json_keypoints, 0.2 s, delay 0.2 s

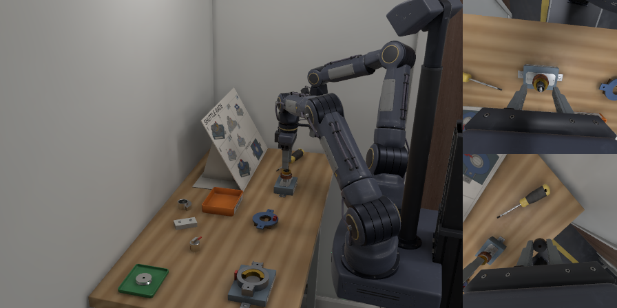R 346 -455 999, 0 0 -100, -61 -80 0, 26. L 405 -247 956, 0 0 -100, -8 100 0, 52. Base. Camera -4 1431 1737, 32 -86 -40, -94 -34 0
{"right": {"points": [346.2, -455.2, 1119.4, 360.0, -436.9, 999.4, 331.9, -473.9, 999.5]}, "left": {"points": [404.5, -247.5, 1075.9, 402.0, -211.2, 956.0, 407.4, -283.0, 955.8]}, "base": [0.0, 0.0, 0.000]}

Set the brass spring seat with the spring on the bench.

{"right": {"points": [346.3, -455.2, 1118.9, 357.3, -440.6, 998.9, 334.9, -470.1, 998.9]}, "left": {"points": [404.2, -246.6, 1048.5, 402.0, -212.3, 928.6, 407.1, -280.1, 928.4]}, "base": [0.0, 0.1, 0.000]}
